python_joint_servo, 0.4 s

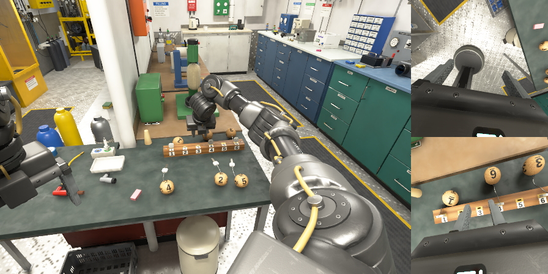R joints 61 61 -37 63 -79 -42 119, 586 -691 94, 35 -35 -87, -71 -71 0, 40. L joints 143 -16 -123 88 -39 51 -157, 449 -88 286, 0 0 -100, 0 -100 0, 110. Torso joints 774. Camera 103 -74 590, 49 -68 -55, -81 -59 0
right.servo_j([1.062, 1.073, -0.651, 1.107, -1.386, -0.733, 2.069])
right.gripper.move(0.040)
left.servo_j([2.488, -0.274, -2.155, 1.536, -0.672, 0.898, -2.742])
left.gripper.move(0.110)
torso.move(0.774)

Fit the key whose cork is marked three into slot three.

right.servo_j([0.893, 1.283, -0.591, 1.157, -1.294, -0.547, 1.965])
